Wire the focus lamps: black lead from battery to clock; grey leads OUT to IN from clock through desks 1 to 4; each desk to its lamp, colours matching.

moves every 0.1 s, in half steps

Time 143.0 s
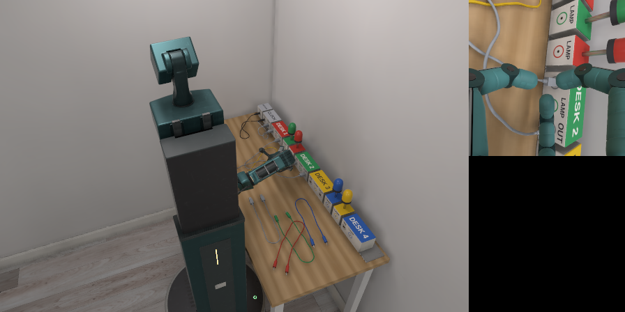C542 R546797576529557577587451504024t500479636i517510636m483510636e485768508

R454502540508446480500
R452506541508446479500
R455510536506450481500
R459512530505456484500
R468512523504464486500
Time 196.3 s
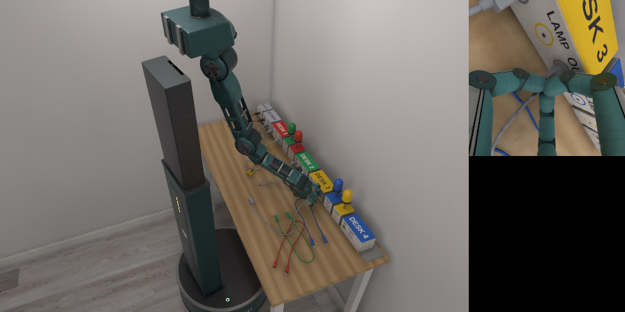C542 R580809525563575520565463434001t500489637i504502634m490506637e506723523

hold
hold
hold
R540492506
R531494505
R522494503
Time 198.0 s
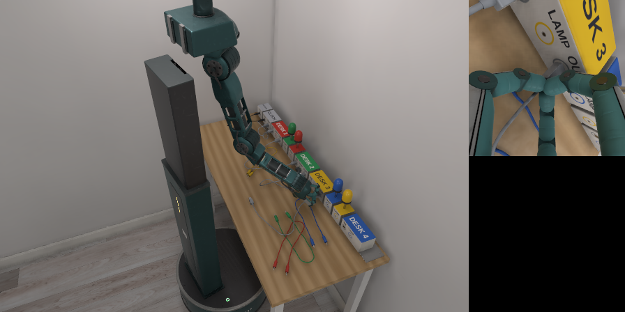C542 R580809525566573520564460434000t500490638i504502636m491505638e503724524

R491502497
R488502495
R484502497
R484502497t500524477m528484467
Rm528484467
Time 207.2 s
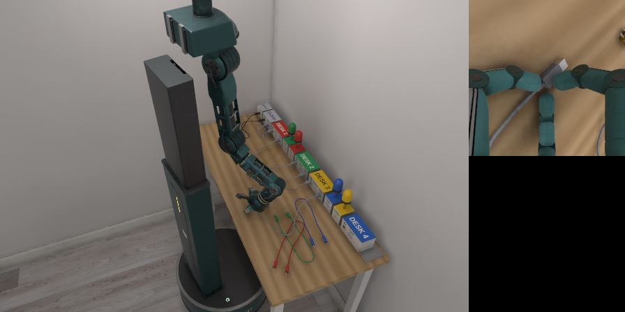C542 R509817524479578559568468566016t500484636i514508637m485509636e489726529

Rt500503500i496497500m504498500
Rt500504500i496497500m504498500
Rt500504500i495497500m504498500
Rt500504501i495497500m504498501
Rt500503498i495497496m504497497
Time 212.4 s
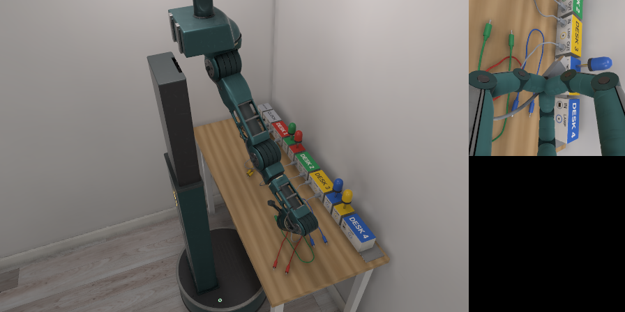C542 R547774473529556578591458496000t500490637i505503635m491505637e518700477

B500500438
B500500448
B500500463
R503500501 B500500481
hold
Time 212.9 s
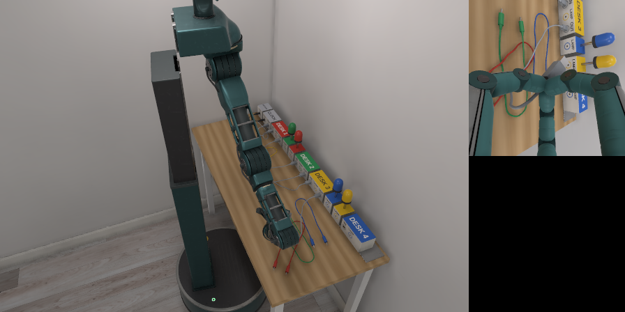C542 R539774462540556573589458483000t500490637i505503635m491505637e510700469

R503500501
R501500502
hold
hold
hold
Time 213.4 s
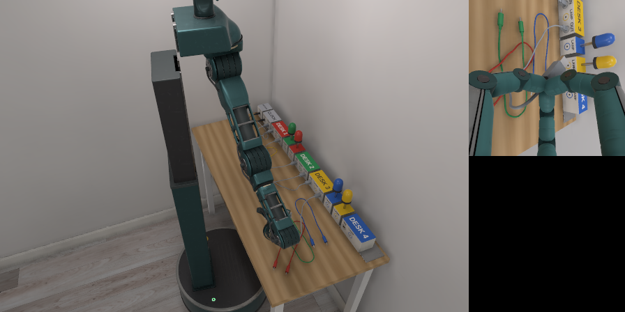C542 R539774462540556573589458484000t500490637i505503635m491505637e510700469

hold
hold
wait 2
R500508500e500508500
R500522500e500522500
R500538500e501532497
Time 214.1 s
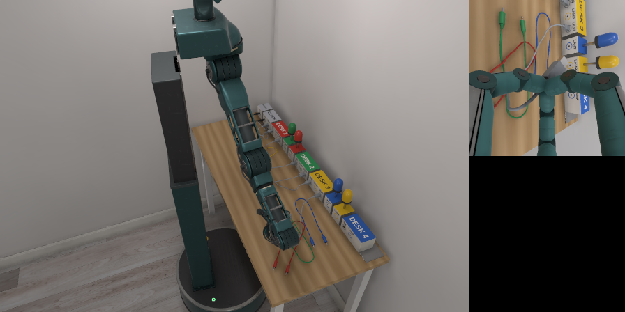C542 R539777462540556573589458484000t500490637i505503635m491505637e510702469

R500550500e507522483
R502554499e511514475
R501550497e508526485
R499548498e501542497
R499546498e500546500
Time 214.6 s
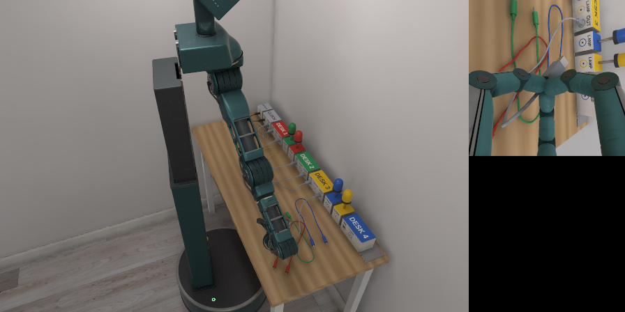C542 R539790462540556573589458484000t500490637i505503635m491505637e512709466

R500546500e501548502
R500546500e500546500
R500546500e499548503
R502544499e497552505
R500536500e491574524
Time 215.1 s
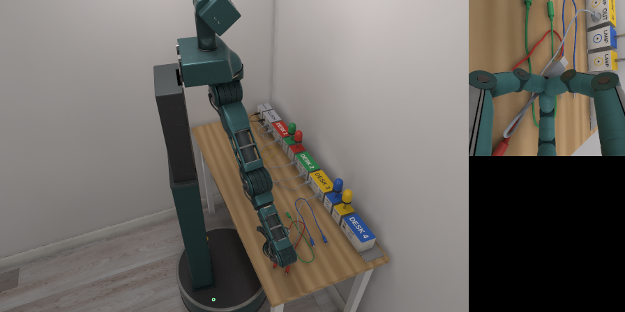C542 R540802462540556573589458484000t500490637i505503635m491505637e511722466

R500522500e489562525
Rt500518485i481489481m522487478e494530513
Rt500517486i482490482m521488479
hold
hold
hold
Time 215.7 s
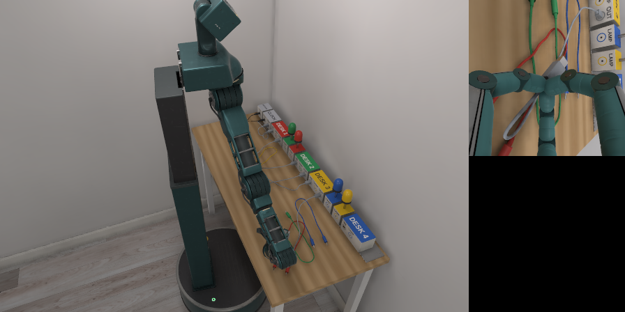C542 R539804462540556573589458484000t500490637i505503635m491505637e510730469

hold
hold
R516494497500506500500
R534488493501514502500
R554488493501522502500
R570494496501530502500
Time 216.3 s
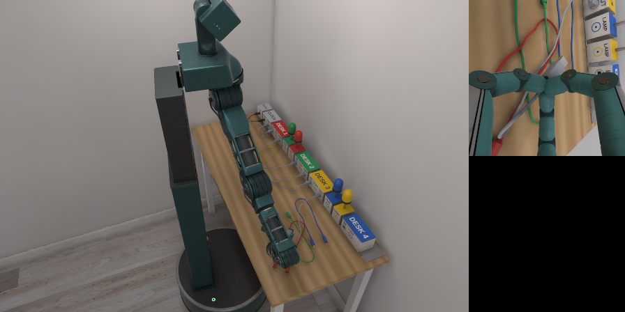C542 R544802461544556570588459478000t500490637i505503635m491505637e512729469

R585500504499536504500
R592504512498538507500
R589510522497540511500t500519484i480488479m523487476
R583516530498540513500t500521481i478487475m525485472
R573520537499538515500t500523479i476486472m527484469
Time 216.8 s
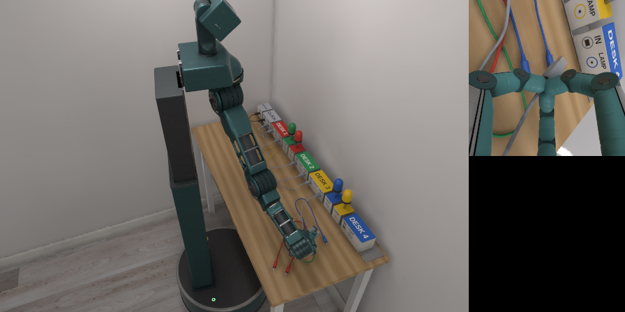C542 R569804464561562550578465448000t500490637i505503635m491505637e516734477

R565522538499536515500
R554522537498534513500
R544520532497530511500t500521481i477487475m525485472
R531514526497524509500t500520483i479488478m524486475
R523510518498516507500t500518486i482489482m521488479
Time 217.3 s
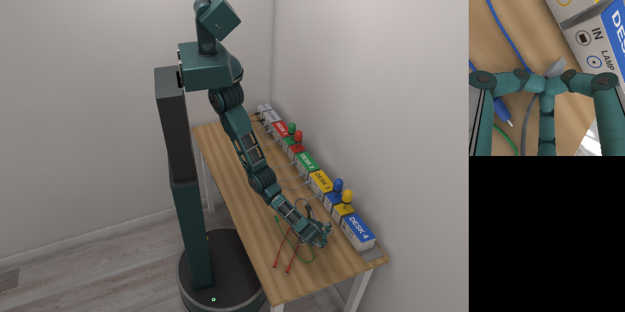C542 R583809472564570531565472429000t500490637i505503635m491505637e517742490

R512506511499508503500
Rt500518485
hold
hold
hold
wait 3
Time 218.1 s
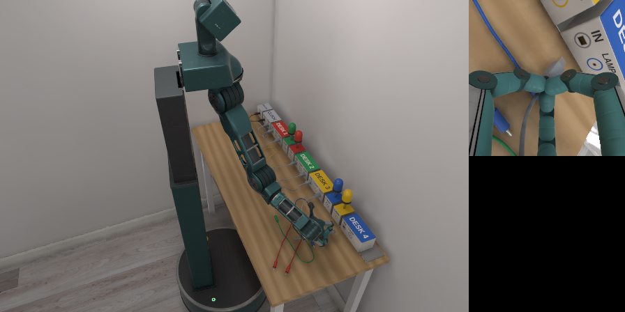C542 R584810474564571528562472427000t500490638i505503636m491505638e517743491

hold
hold
hold
hold
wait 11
R509500503505502490500i481489481
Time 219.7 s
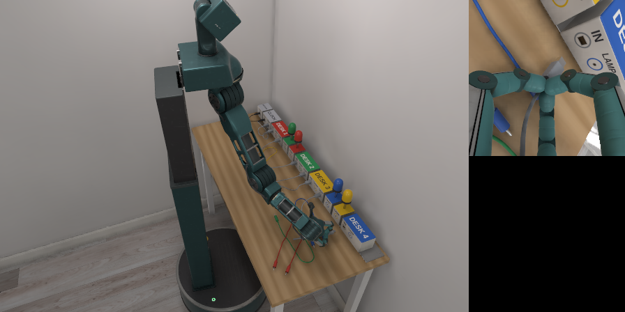C542 R584810474564571528562472427000t500490638i505503636m491505638e517743491

R519500506508500480500
R526500510508500480500
R533500510508500485500
R531500511503500491500
R524500509
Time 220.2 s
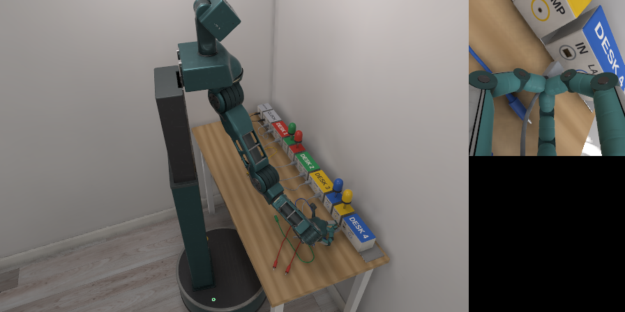C542 R591809476573560532558469425000t500490638i505503636m491505638e520740488

R518500509500500500500
R514498506
R514498504
R511500503
R509500503t500520483i479488477m524486475
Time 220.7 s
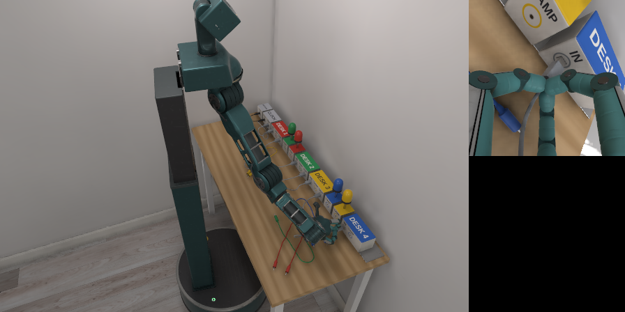C542 R594809477573560532558469425000t500490638i505503636m491505638e522738488

Rt500522481i477487474m526485472
Rt500523479i475486471m528484468
hold
R509500503
R514498506
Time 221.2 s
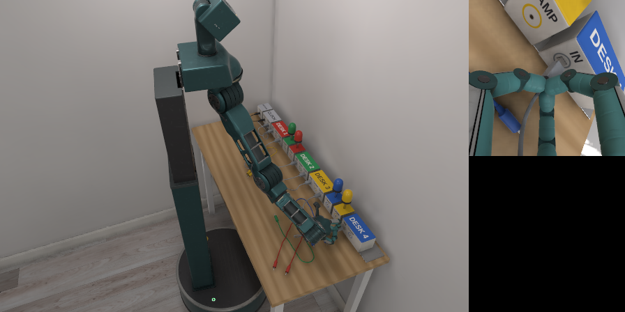C542 R595810477573560532558469425000t500490638i505503636m491505638e523738488

R521494508
R523494507
R528492510
R535492512
R538492513
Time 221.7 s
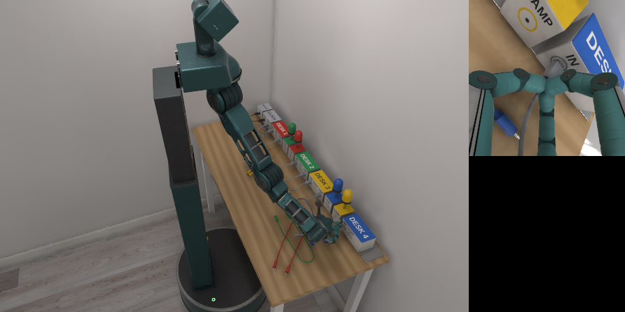C542 R596809478573561532558470425000t500490637i505503636m491505638e524737488

R535494512
R531492511
R524494509
R516498505
R509500503
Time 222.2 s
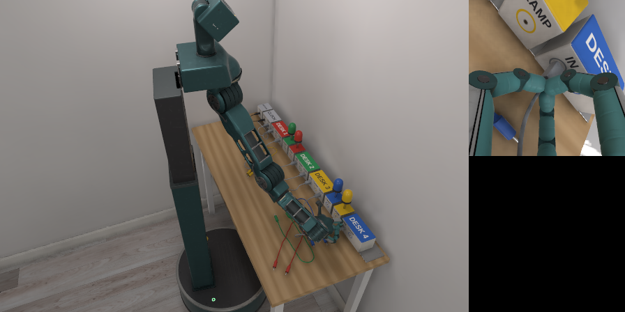C542 R597809478573561532558469425000t500490637i505503636m491505638e525737488

R503502501
R503504501
hold
R503500501
R503500501
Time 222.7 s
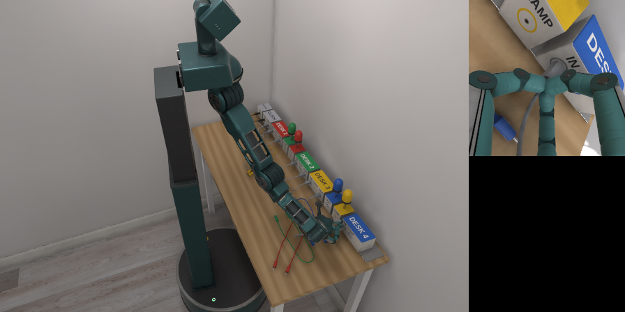C542 R597809478573560532558469425000t500490638i505503636m491505638e524737488

hold
hold
Rt500517485i482489480m522487477
Rt500505494i496498494m508495491
Rt500496498i507504500m497501498
Rt500495499i509505501m496502499
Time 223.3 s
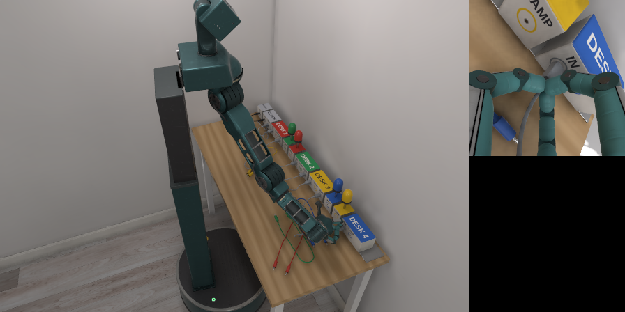C542 R597809478574560532558469425001t500490636i505503634m491505636e524737487

R500500500t500494500m495503500
Rt500497501
Rm499501500
Rt500498500i502501500m498501500
R498496501t500495500i504503500m496502500
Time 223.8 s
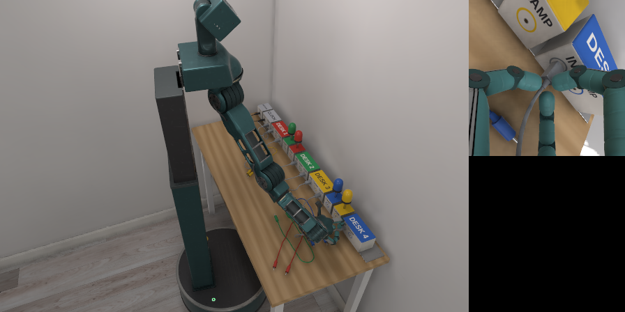C542 R597809478573560532558469425015t500484637i513508637m486508636e524737487

R496490499
R493478498
R492470496
R489472497504508505500
R487476498505518509500
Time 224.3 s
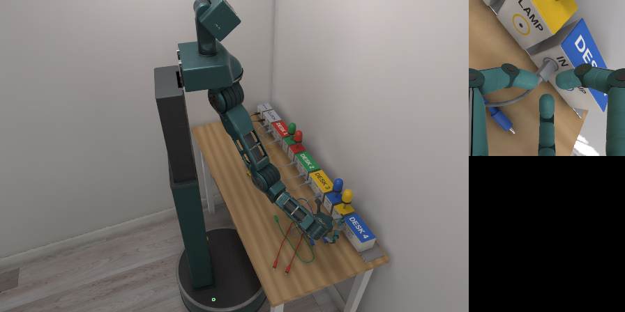C542 R595805478573560531558469425023t500480637i517510637m483510636e520741491

R480474498507526515500
R477470499507534517500
R475468502507540517500
R474468504506544517500
R475468506503546516500
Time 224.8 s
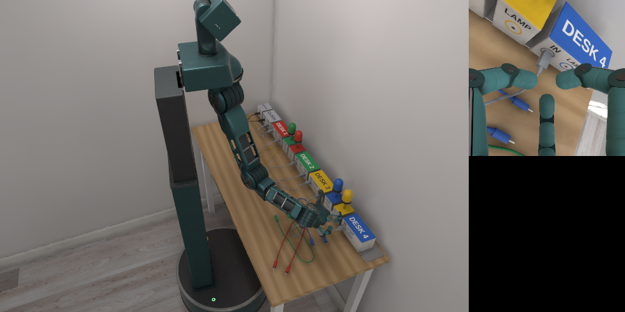C542 R589797477570570512534482408024t500479637i517510637m483510637e509750502

R475470508501548516500
R480474509502546512500
R482480508501542510500
R485486507501534508500
R491492505500526506500
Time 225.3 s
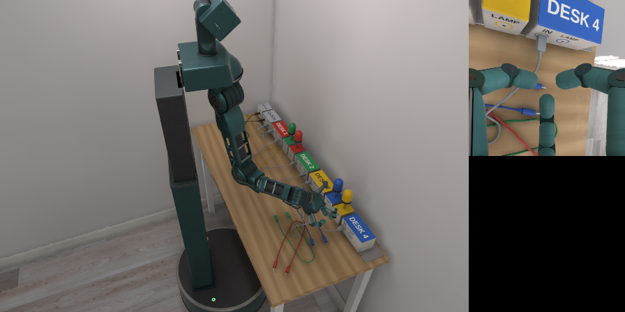C542 R583791478561578487499484401024t500479637i517510637m483510637e500754513

R496496501499514503500
hold
R500500500
hold
hold
R500510500e500510500
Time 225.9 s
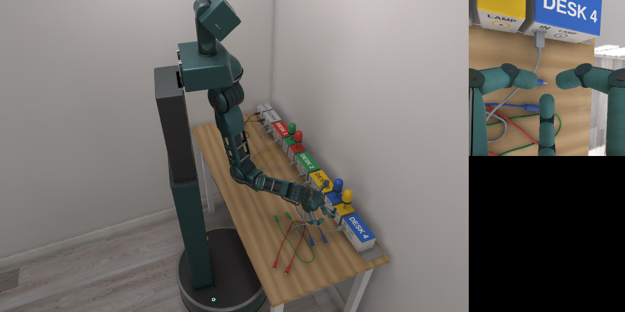C542 R583791478559579483493484402024t500479637i517510637m483510637e499755514

R500528500e500526500
R500542500e500540500
R500544500e500544500
R500536500e500540500
R500520500e500524500
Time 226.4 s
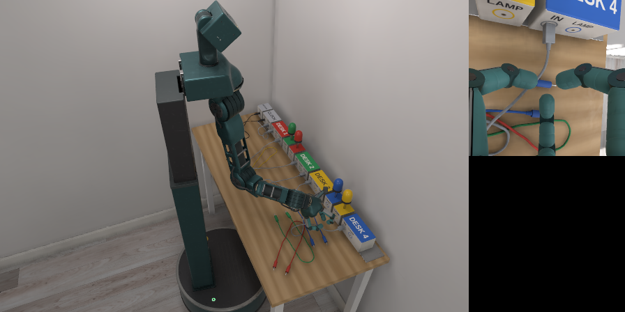C542 R583801478559579483493484402024t500479637i517510637m483510637e499764514

hold
hold
hold
hold
R499498503501508502500
R495496504501516502500
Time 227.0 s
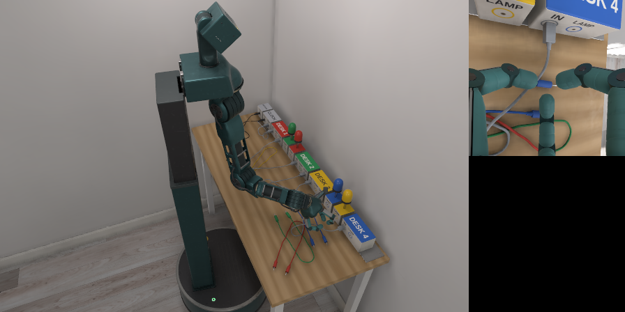C542 R583800478559579481491484402024t500479637i517510637m483510637e499765515

R492496507499524504500
R489496510499532504500
R489496510498540507500
R487498513498546507500
R489502512498548507500
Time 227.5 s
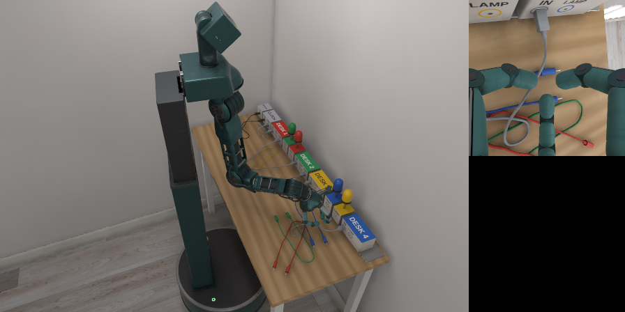C542 R580799480546581464462482409024t500479637i517510637m483510637e494766521

R489504512498548507500
R490506509496548508500
R494508506497546509500
R497510503497540509500
R500510500496534508500
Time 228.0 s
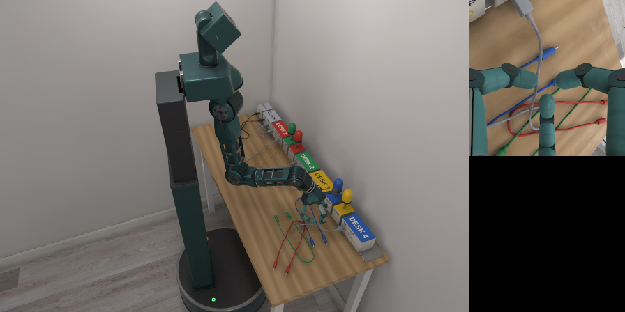C542 R577801482524583449433476430024t500479637i517510637m483510637e493766523

R500510500496526506500
R502506499497518503500
R500504500499510503500
hold
hold
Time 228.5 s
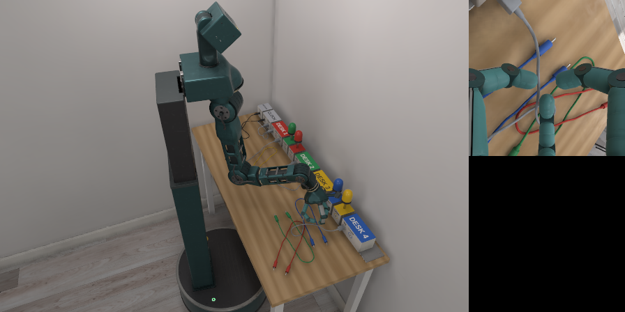C542 R577803482511582444422471444024t500479637i517510637m483510637e496766523

hold
R508498485508508499500t500495500i505503500m495503500
R514496470518516498500t500493500i506504500m494504500
R516498465532528496500
R514502470542540495500
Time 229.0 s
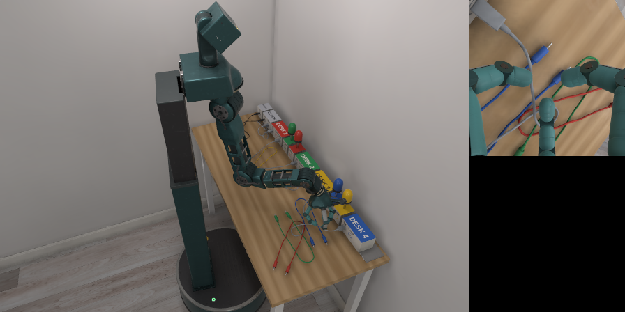C542 R579803476505590457414482452036t500473637i523513637m477513637e501765520

R513504475549546495500
R510508478551546496500
R508516479551546494500
R508526479546542493500
R505544484528526497500
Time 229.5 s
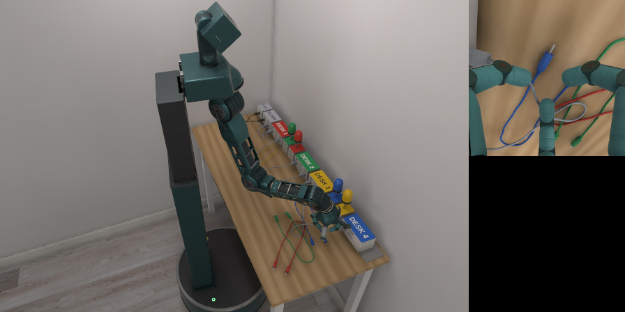C542 R581808472500600498401500486038t500472637i523514637m477514637e511761509

R503558491510510499500
R501556497
R500542500
R500526500
R500516500t500505500i497498500m503499500
